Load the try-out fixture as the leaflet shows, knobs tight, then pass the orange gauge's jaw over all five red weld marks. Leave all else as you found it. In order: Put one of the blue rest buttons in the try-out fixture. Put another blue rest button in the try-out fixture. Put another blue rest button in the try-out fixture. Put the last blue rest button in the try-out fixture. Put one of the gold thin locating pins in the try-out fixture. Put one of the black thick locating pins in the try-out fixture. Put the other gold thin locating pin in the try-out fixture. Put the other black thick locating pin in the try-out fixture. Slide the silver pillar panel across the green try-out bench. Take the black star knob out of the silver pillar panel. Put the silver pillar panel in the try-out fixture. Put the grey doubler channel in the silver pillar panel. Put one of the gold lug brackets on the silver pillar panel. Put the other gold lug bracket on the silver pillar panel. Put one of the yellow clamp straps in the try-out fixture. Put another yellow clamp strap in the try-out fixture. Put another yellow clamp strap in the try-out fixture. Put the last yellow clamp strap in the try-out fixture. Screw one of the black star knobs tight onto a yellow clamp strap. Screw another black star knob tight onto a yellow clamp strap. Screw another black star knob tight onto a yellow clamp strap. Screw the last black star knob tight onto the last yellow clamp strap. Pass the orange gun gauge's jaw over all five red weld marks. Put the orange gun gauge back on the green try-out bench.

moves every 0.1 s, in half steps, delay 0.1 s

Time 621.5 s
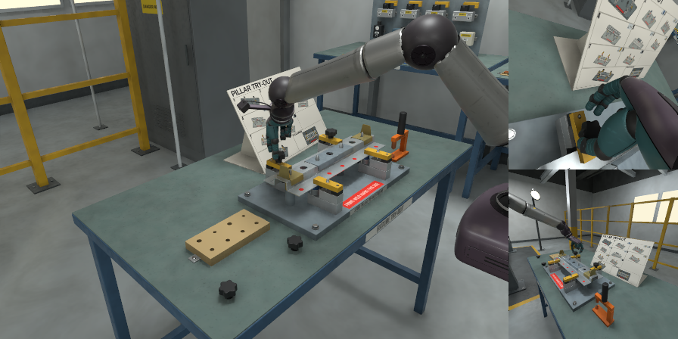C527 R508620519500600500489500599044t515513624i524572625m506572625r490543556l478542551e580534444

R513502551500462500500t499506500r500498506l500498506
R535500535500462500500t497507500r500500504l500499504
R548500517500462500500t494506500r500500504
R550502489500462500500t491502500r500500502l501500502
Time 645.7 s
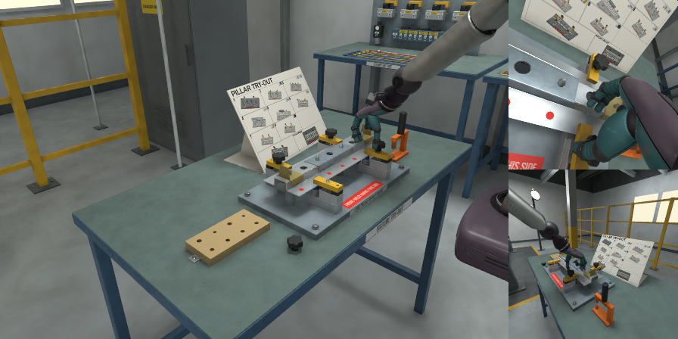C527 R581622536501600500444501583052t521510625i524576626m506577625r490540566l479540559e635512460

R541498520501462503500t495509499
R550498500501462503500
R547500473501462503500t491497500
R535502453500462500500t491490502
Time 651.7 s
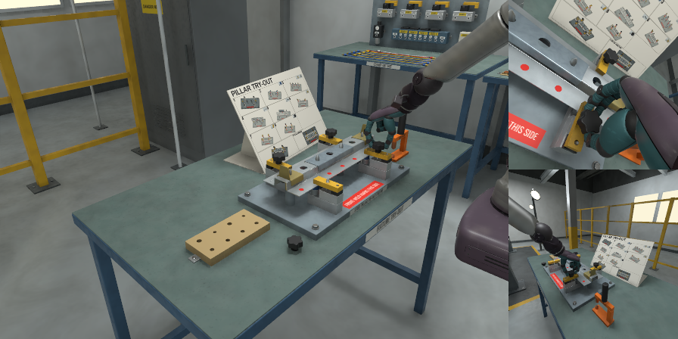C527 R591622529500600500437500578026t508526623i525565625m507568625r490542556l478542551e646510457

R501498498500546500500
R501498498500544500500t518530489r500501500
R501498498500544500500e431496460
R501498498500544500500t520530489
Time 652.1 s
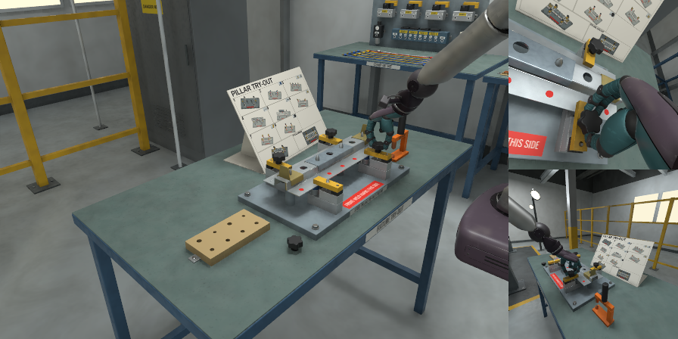C527 R590622529500600500457500590026t507526623i525565625m507568625r490543556l478542551e635509450

R501498498501544498500
R501498498501548498500t522531489i496483495e443504471
R501498498501560498500
R503498499501572498500
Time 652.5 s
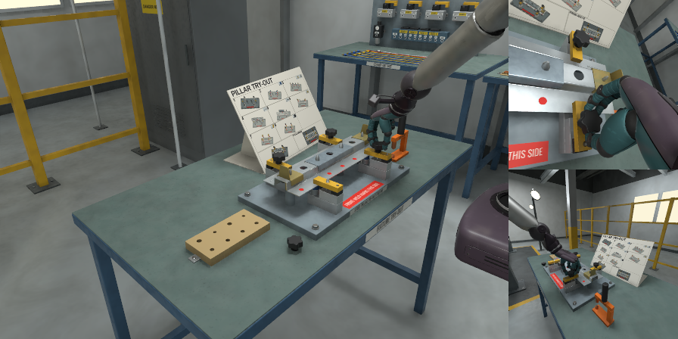C527 R591622529499600500480500598025t507527623i525566626m507568625r490543556l478542551e627509446

R500498500501582498500t523530489i495481493m498484494
R500498500501598498500
R500498500501622498500
R501498498501618498500e415532510
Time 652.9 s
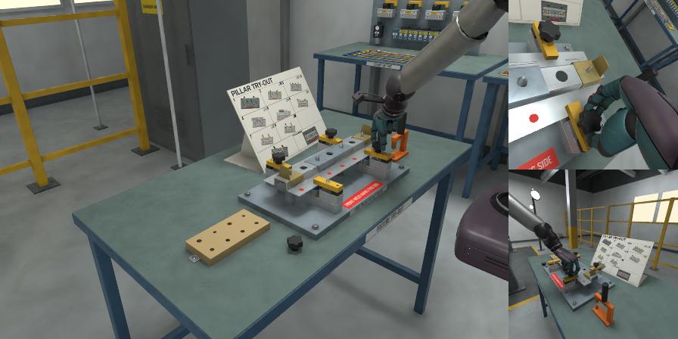C527 R591622529499600500527501596024t504527623i525566626m505567625r490543556l478542551e616512443

R500498496500586496500
hold
R501496494t529530489m500486494
hold
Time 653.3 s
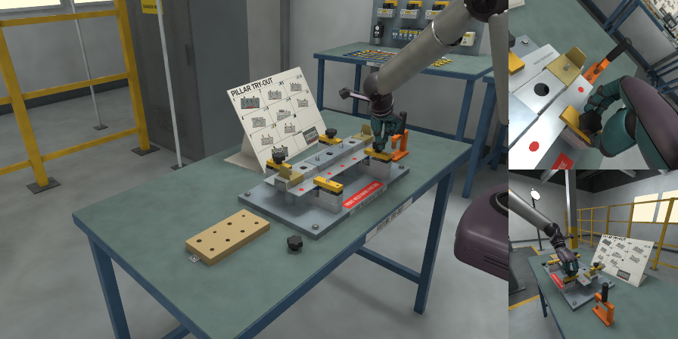C527 R590623530500600501557499582023t500528622i525565625m505568625r490543556l478542551e609514444

R501496494498508499500
hold
R502496496498482499500t514515497i497490497m500492497
R502496496498438499500t500499500i500499500m500499500
R502496496499420497500t500498500i500502500m500502500
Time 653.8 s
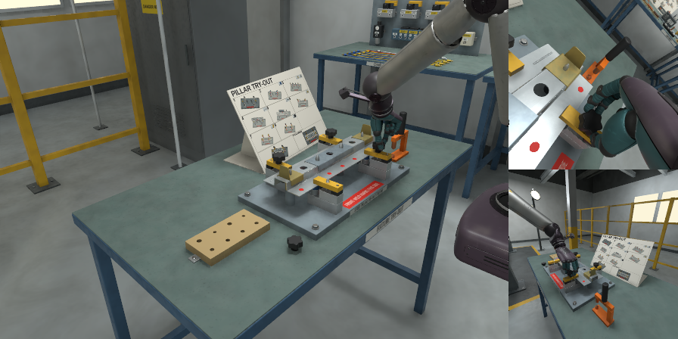C527 R590623530499600501554500584023t499528622i526565625m506568625r490543556l478542551e611513444

R502496496499436497500t500496500i500504500m500504500
Rt504489501i500510500m500511500r500499502l500499501
R499500497t509486502i499515499m500513500r500500504l501497503
R501500498500496500500t511490502i498511499m500507500r500499504l501498505
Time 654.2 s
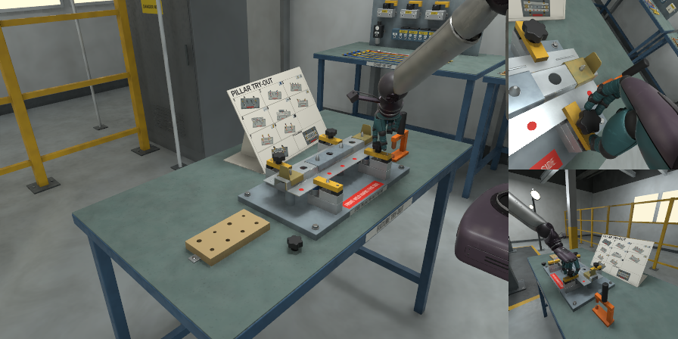C527 R590622529500600500524499597040t502520623i526574626m506576625r490543557l478541551e617511443

Rt509496501i498504500r500497504
Rt506499500m501499500r500497504l500500502
Rt504500500r500499505l500501503
R501488498i500498500m500499500
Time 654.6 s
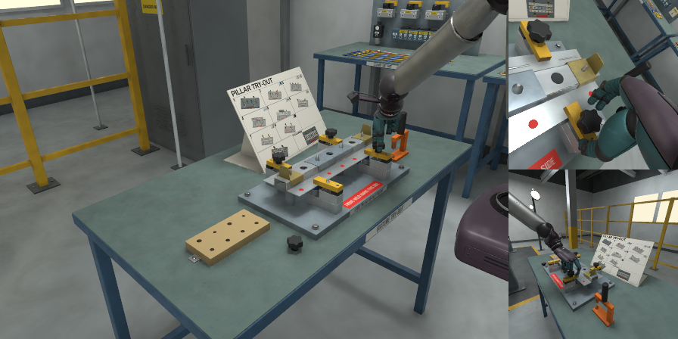C527 R590622529500600501523499597052t513513624i524581626m506580625r490540563l478539556e617511443

R498466495t501501501m500499500r500500502l500500502
R488450484500496500500r500500501l500500501
R474444468500490500500
R456454444500482500500l501500501
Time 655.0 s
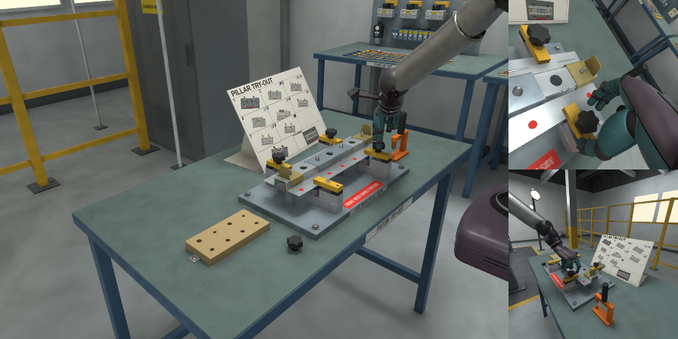C527 R589617528500600501522499598050t515514625i524579625m506580625r490540566l478540558e622509440

R436466421500476500500
R418484400500470500500t500498500i500501500m500501500
R403498385500466500500l500499501
R395510376498464499500
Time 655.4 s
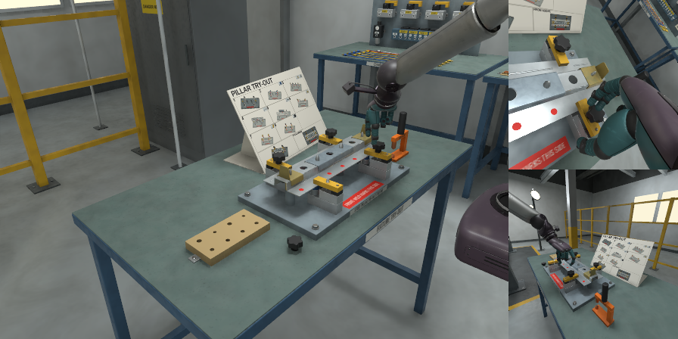C527 R579612516500600501509499600051t515514625i524580625m506580625r490540566l479540559e628508435

R390518371497462501500
R390524369497460501500
R390526369499460502500
R391526370500460500500
